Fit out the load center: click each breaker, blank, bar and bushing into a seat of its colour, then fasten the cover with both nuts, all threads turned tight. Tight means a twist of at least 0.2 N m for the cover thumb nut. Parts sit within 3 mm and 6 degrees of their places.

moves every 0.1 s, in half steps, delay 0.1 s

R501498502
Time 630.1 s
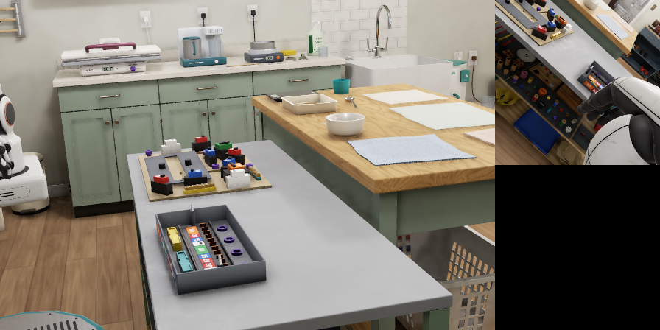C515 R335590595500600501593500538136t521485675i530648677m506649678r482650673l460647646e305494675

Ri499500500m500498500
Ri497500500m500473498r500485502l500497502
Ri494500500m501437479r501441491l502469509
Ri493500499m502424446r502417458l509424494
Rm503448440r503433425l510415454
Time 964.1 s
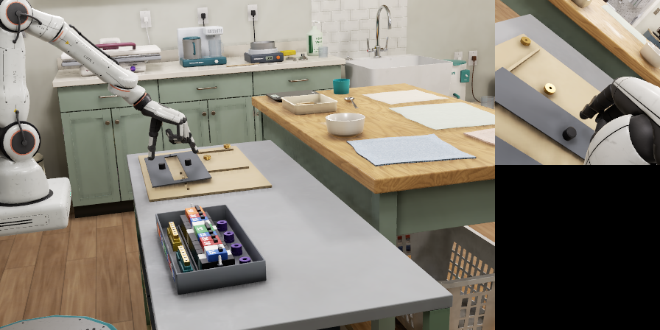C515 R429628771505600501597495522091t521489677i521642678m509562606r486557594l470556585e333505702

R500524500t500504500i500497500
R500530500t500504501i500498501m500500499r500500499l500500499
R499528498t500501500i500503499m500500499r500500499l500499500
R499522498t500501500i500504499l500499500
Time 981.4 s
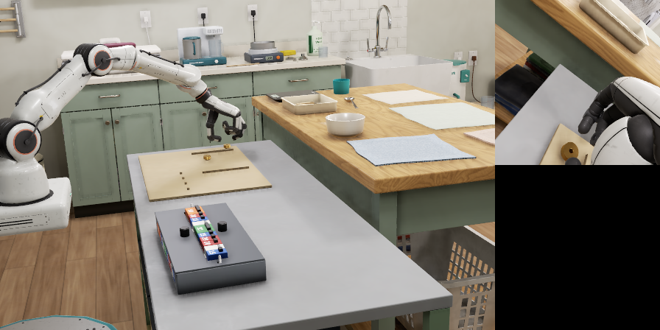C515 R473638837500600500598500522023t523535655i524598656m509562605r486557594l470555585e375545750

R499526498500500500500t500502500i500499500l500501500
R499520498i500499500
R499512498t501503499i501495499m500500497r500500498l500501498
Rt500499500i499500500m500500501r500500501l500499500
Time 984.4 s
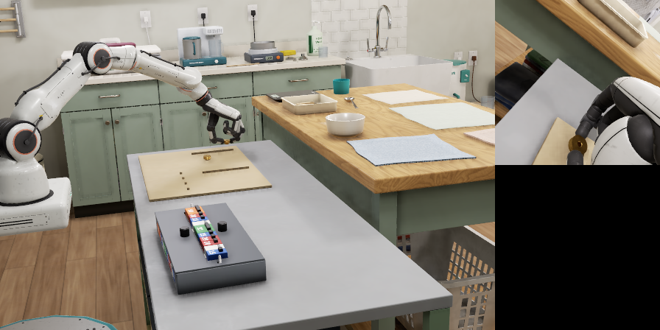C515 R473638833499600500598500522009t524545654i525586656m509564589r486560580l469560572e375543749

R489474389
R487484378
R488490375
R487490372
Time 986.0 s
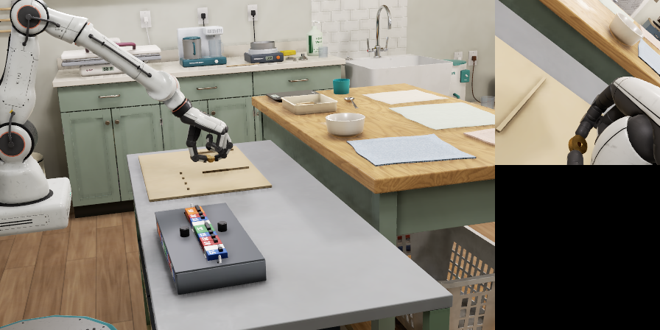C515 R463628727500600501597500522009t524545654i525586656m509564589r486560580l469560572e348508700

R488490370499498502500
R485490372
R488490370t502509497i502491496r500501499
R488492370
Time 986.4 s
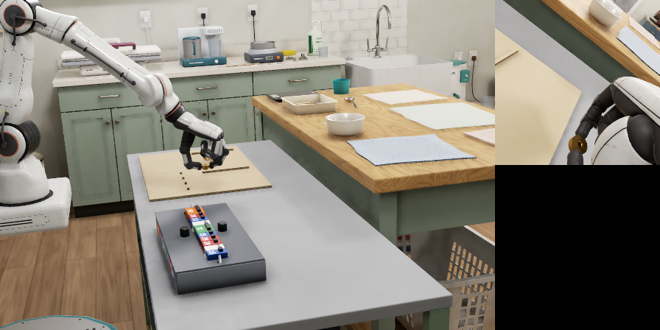C515 R461626699500600502597500523009t524545654i525586656m509564589r486560580l469560572e344507694

R488492375
R487492372
R487492372
R487490374
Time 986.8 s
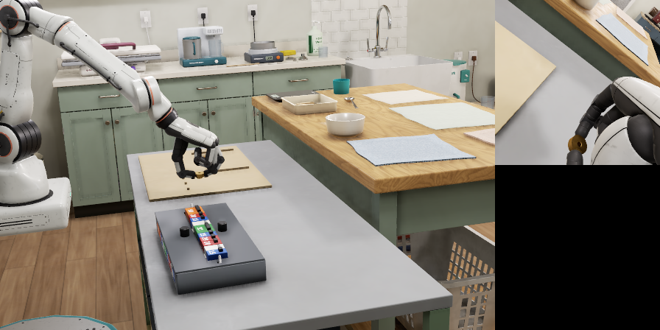C515 R458624672500600502597500523009t525545654i526586656m509564589r486561579l469560572e344507689

R488490383
R488494393
R490500406
R492504423498498501500
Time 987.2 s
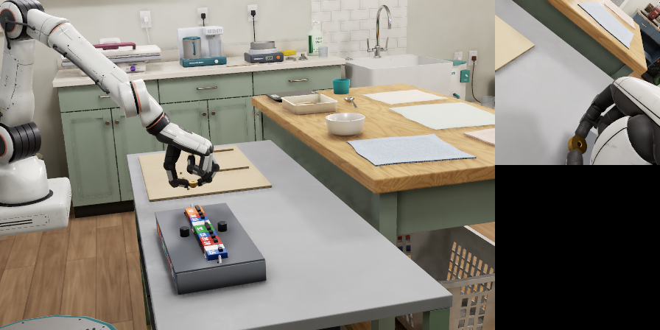C515 R456623647500600502597500523009t525545654i526586656m509564589r486561579l469560572e348509682

R495514451
R495522472
R499516489
hold
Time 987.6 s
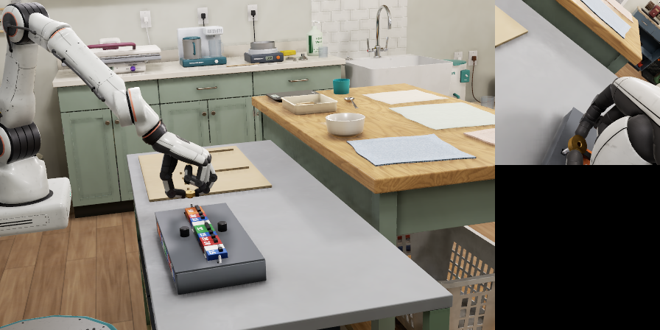C515 R455626637499600501597501524009t525545654i526586656m509564589r486561579l469560572e352511676

hold
hold
R498498501
hold
R497498503
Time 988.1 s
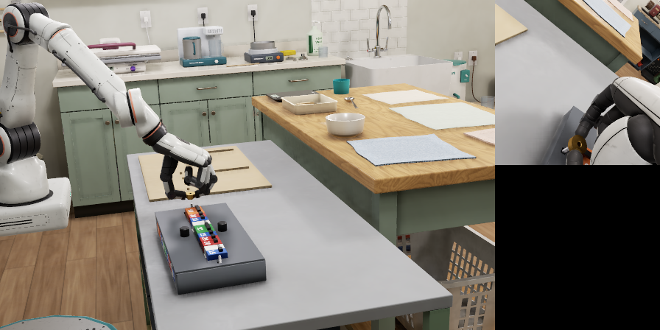C515 R455626637499600501597501524009t525545654i526586656m509564589r486561579l469560572e352511676

R497500503
hold
hold
hold
R501506502496500499500
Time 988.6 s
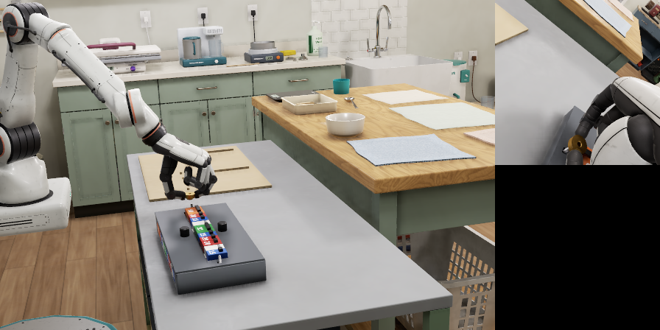C515 R455627637499600501597501524009t525545654i526586656m509564589r486561579l469560572e352511676

R501512502495500496500
R501512502
R500508500
R498508501
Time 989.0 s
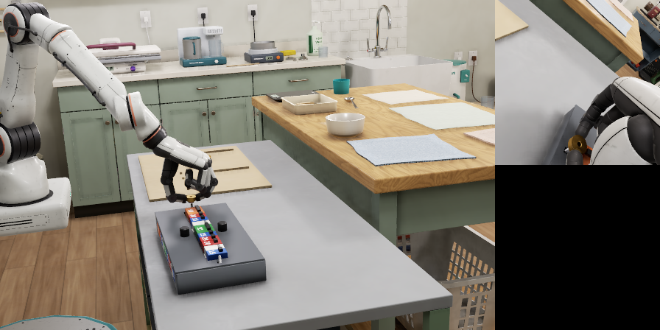C515 R456629638500600498597500524009t525545654i526586656m509564589r486561579l469560572e352511676

R498508501
hold
hold
hold
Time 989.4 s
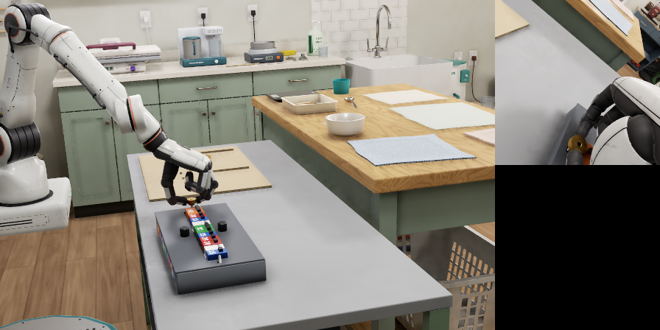C515 R456630638500600498597500524009t525545654i526586656m509564589r486561579l469560572e353512675

hold
R500502500502476501500
R500506500503456503500
R498510499503468503500
R498508499502494501500
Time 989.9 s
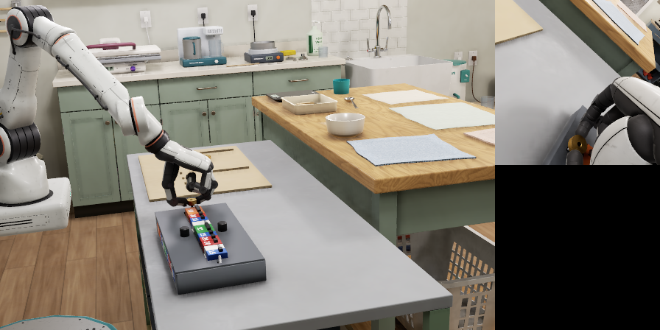C515 R456631638500600499592500540009t525545654i526586656m509564589r486561579l469560572e356514672

R498502499502528501500
R496500501502552501500
R496498501499564498500
R496496501498564499500t502507498i501493497
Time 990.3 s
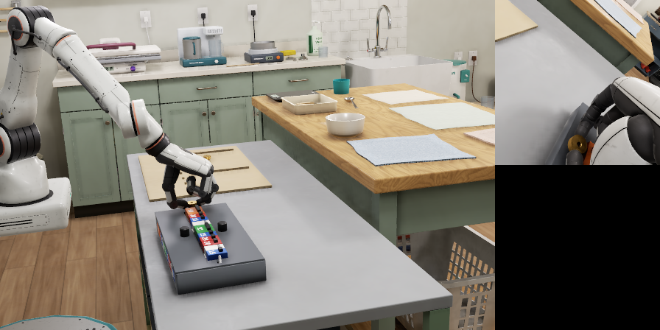C515 R456633638499600501597501525009t525545654i526586656m509564589r486561579l469560572e355513674

R496494501498540499500t501503499i500497499
Rt500499500i500501500
R498496501498500499500t500499500
R498494501498494499500i500499500
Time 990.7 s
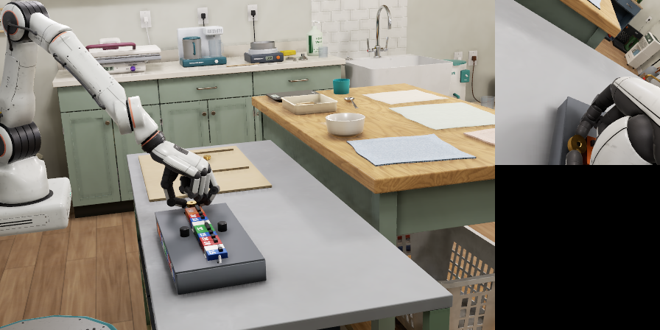C515 R455632637500600501600501495010t525544655i525587657m509564589r486561579l469560572e351510679

R499484502500486500500i500499499
R499470502500478500500t500497499i500502499
R499468502500468500500t499491500i499510499m500498506r500498505l501498504
R499476502500462500500t500498500i500503500m500497510l500498504
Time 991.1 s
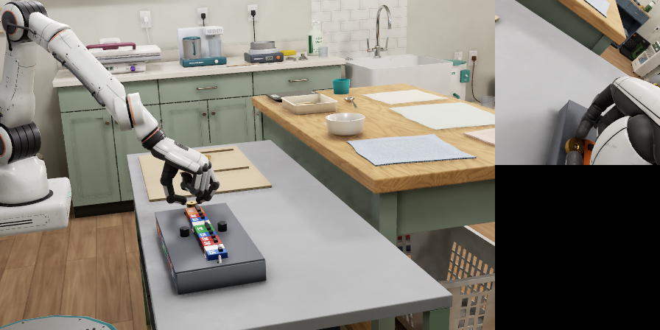C515 R456629638500600500600500505012t525543655i525588656m509564589r486561579l469560572e350510678

R500488500502472501500t499496500i499505500m500497511r500496506l501497508
Rt498493502i498507501m500500509r500498507l500499505
R498498499502498501500t496487512i496514511m500501506r500499506l500500504
Rt497487518i497516521m500501504r500501505l500500502
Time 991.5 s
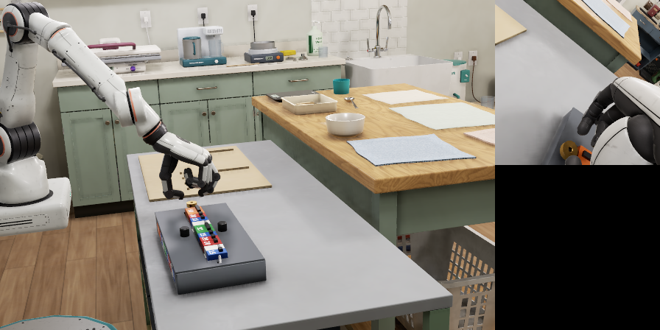C515 R456626638500600500597500524022t523536655i524597656m509561601r486557587l469556580e352511676

Rt500490517i499509517r500500503l501500502
Rt502495509i501503508r500500503l501500502
Rt501498503i500502502l501500502
Rt502499501l500499502
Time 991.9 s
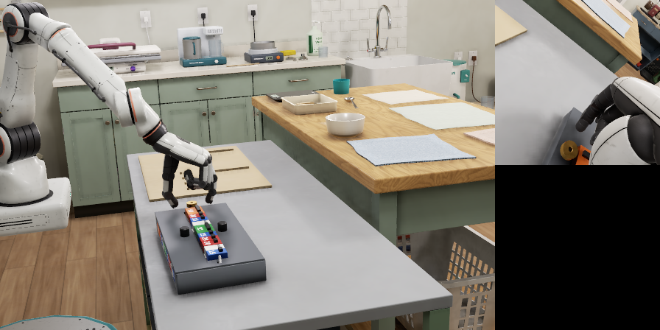C515 R456626638499600501597500524045t522521675i521612677m509562605r486557593l469557582e352511676

Rt502497500l500499501
R496498501t499498500
R478498504498500506500
R461498508497500510500
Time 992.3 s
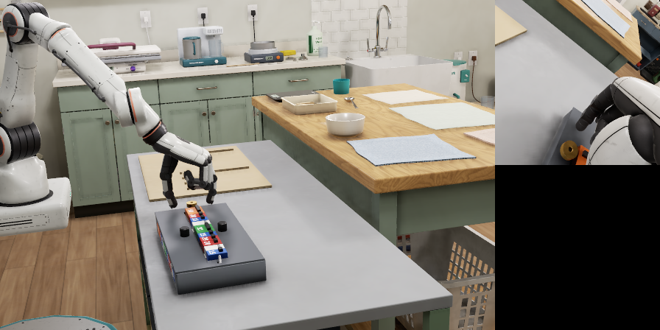C515 R455626638499600501597500524048t523519676i521614678m509562605r486557594l469556584e352511676

R469498508498500508500
hold
R498500501l501500501
hold
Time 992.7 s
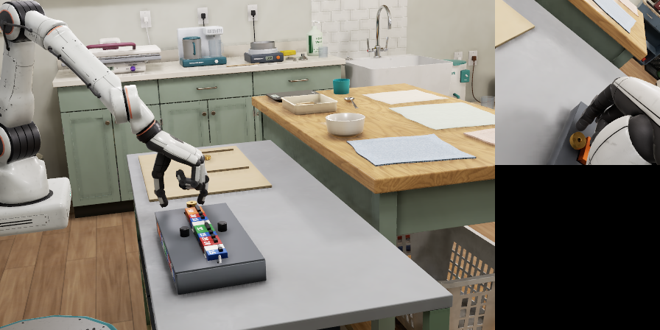C515 R450626639495600500597505523048t522519676i521614678m509562605r486557594l469556584e349510678

R497498503
R491498516
R481500532
R452500518
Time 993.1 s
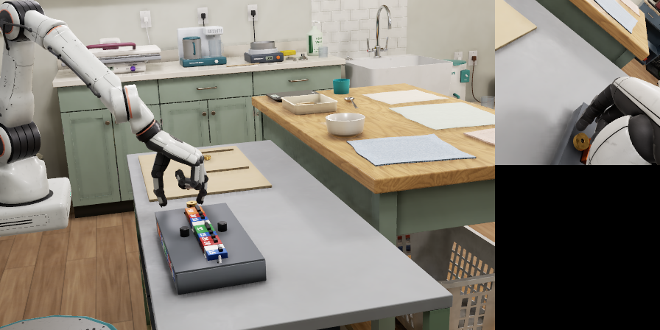C515 R449626641494600500597506524048t521518676i521614678m509562605r486557594l470556585e348509679

R425498492
R443496466
R483498456
R510502478
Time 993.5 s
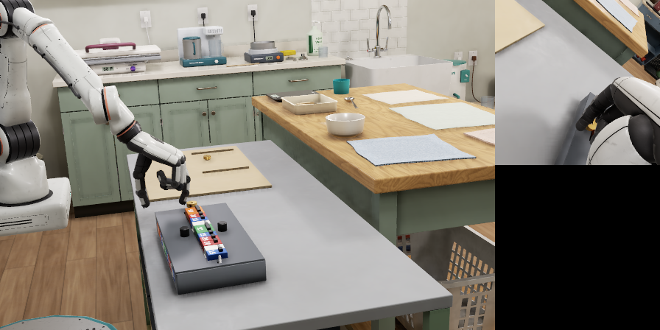C515 R438626639496600499597504523048t521518676i521614678m509562605r486557594l470556585e341507682

R517502507
R519498522
R525498521i500506500
R532498511i500509500
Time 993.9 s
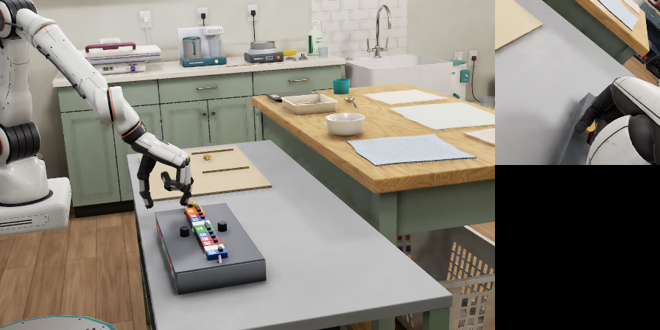C515 R441626639494600500597506524045t521518676i522607678m509562605r486557594l470556585e344508680

R535498501i499511500
R534498490i499510500
R528498487i498507500
R510498509i499502500
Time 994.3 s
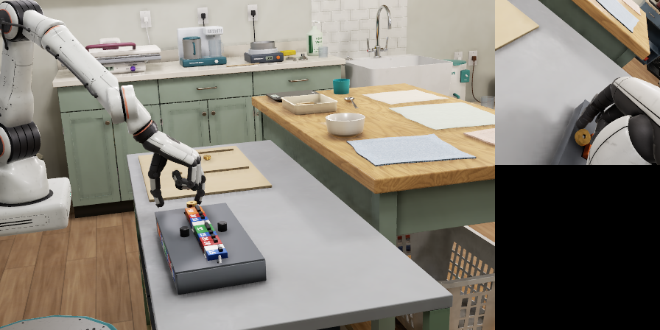C515 R448626639494600500597506524050t522519676i522618678m509562605r486557594l470556585e348509679

R489498532i500497500
R454496523i500495500
R425498492
R442498468i500498500
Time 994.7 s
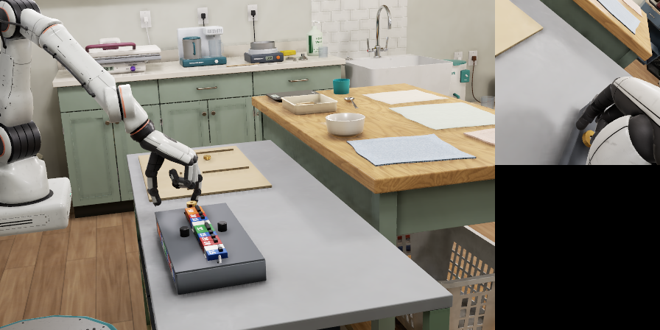C515 R442626642494600499597506524049t521519676i521616678m509562605r486557594l470556585e345508681

R484500458
R509500475
R515500506
R519498522
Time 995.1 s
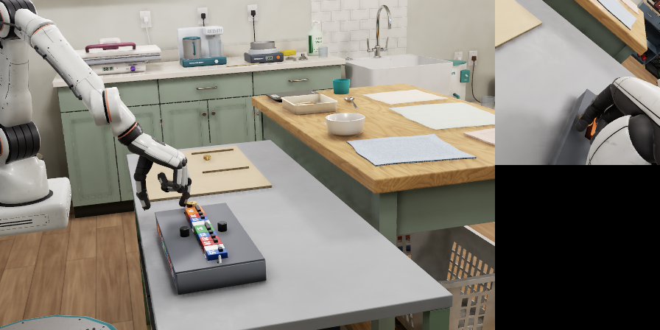C515 R439626636495600500597505524047t521518676i521611678m509562605r486557594l470556585e343508680

R527498522i500505500
R532498511i500509501
R535498501i499510501
R532498490i498510500
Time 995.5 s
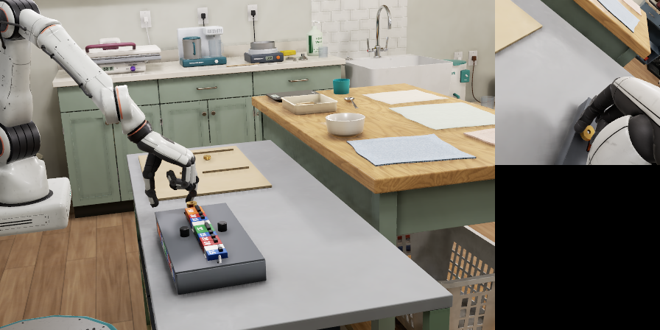C515 R444626640494600500597506524046t522519676i523611678m509562605r486557594l470556585e345508680

R526498486i498507499
R508500508i499502500
R489498534i500497500
R454496525i500495500
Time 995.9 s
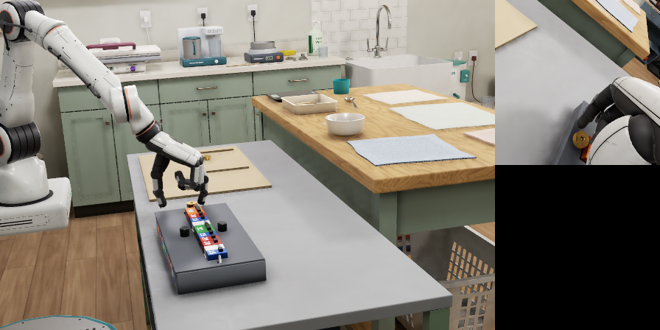C515 R448626640494600500597506524051t521519676i521620678m509562605r486557594l470556585e349510678

R427496495
R445498466
R483500456
R508502477
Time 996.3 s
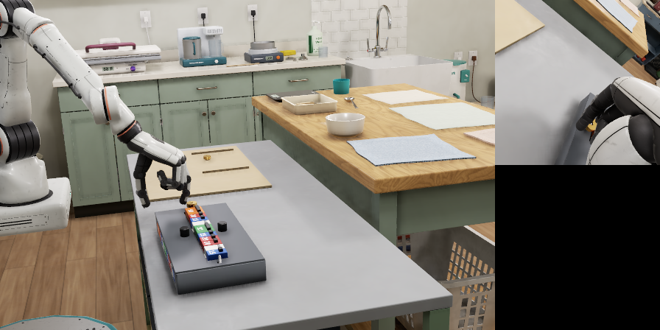C515 R438626638495600499597505523049t521518676i521615678m509562605r486557594l470556585e341507682

R515500506
R519498522
R525498521
R532498511i500509501
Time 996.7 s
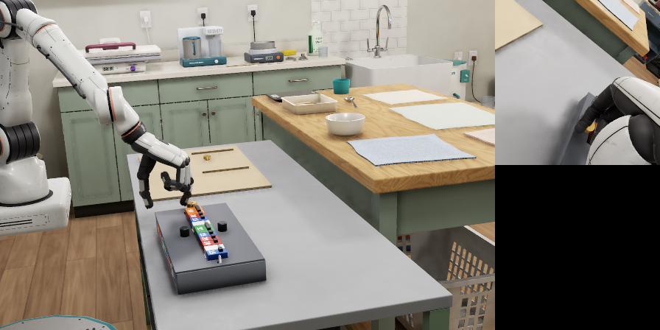C515 R441626639494600500597506524045t521518676i522607677m509562605r486557594l470556585e344508680

R537498502i499511501
R534498490i499510500
R527498485i498507500
R515498490i499501500
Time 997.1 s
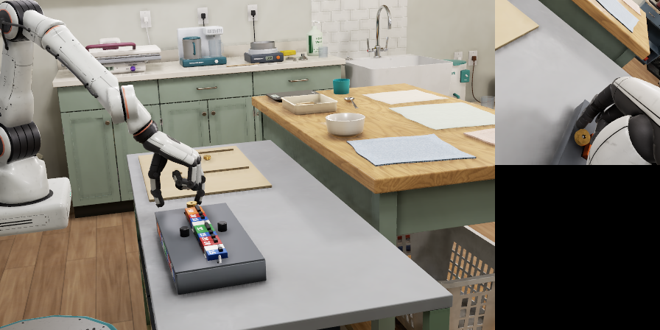C515 R447626639494600500597506524050t522519676i522618678m509562605r486557594l470556585e348509679

Ri500497500
Ri500495500
hold
R497500503
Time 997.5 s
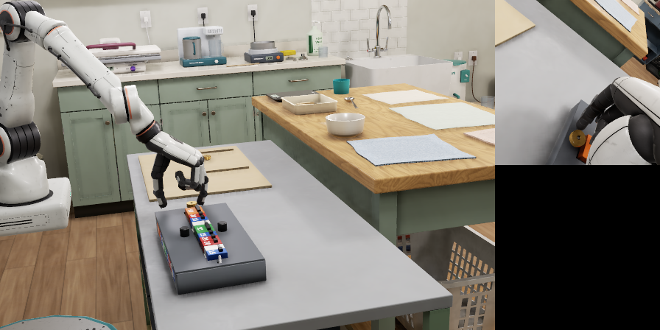C515 R449626638494600500597506524049t521518676i521616678m509562605r486557594l470556585e349510678

R492500521
R484500537
R455500521
R427498493
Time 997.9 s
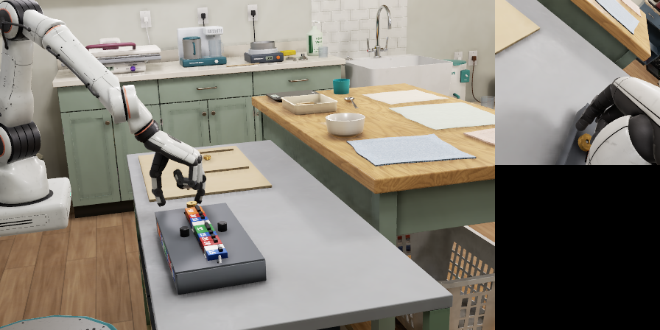C515 R446626643494600499597506524048t521519676i521615678m509562605r486557594l470556585e347509680

R445498466
R482500458
R508500477
R515500506
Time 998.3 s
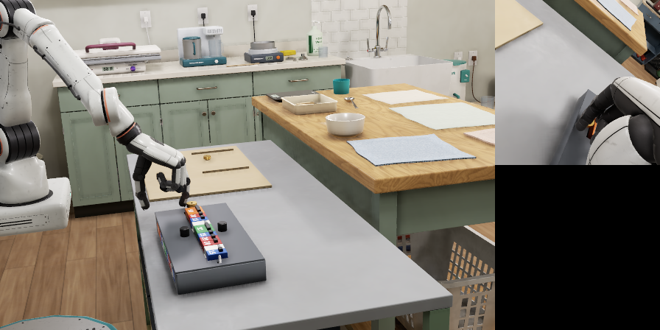C515 R438626636495600500597505523048t521518676i521614678m509562605r486557594l470556585e342508681

R519498520
R527498522i500505500
R532498511i500509500
R535498501i499511500
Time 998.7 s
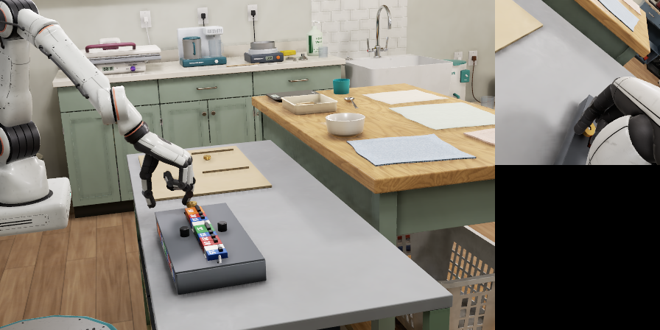C515 R442626640494600500597506524045t522519676i522608678m509562605r486557594l470556585e344508680

R532498490i499511500
R526498486i498508499
R510500509i499502499
R491498533i500497500
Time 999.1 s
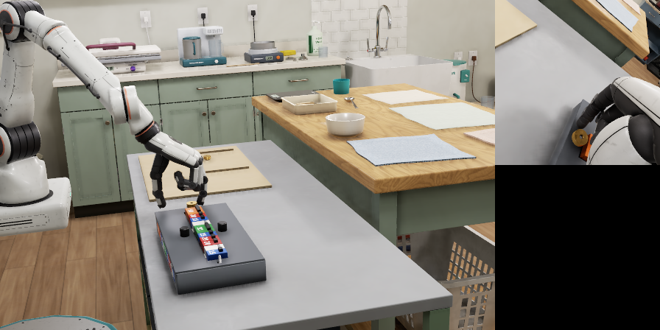C515 R449626639494600500597506524051t521519676i521620677m509562605r486557594l470556585e349510678

R454498523i500495501
R425498492
R444498468
R484498458
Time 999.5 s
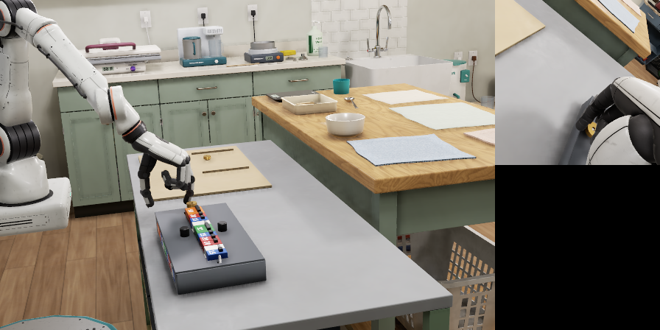C515 R440626641495600499597505523049t521519676i521615678m509562605r486557594l470556585e342507682

R508500477
R513500506
R519498520
R527498522i500505500
